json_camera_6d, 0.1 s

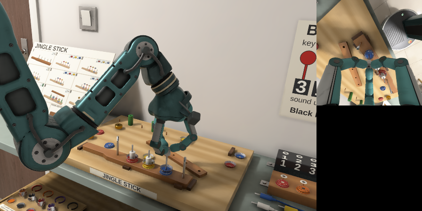R 21 110 656, -5 94 33, -100 -6 0, 10, tips 0 -14 135, 11 7 136, -11 6 136. Base. Camera 414, 5 -94 -33
{"arm": {"position": [0.021, 0.110, 0.656], "rotation": [-0.020, 0.327, -0.945, -0.998, -0.057, 0.001], "gripper": 0.010, "thumb": [0.000, -0.014, 0.135], "index": [0.011, 0.007, 0.136], "middle": [-0.011, 0.006, 0.136]}, "base": [0.000, 0.000, 0.000]}

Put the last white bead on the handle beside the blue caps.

{"arm": {"position": [0.021, 0.115, 0.658], "rotation": [-0.020, 0.326, -0.945, -0.998, -0.056, 0.001], "gripper": 0.000, "thumb": [0.000, -0.009, 0.132], "index": [0.005, 0.002, 0.130], "middle": [-0.004, 0.000, 0.130]}, "base": [0.000, 0.000, 0.000]}
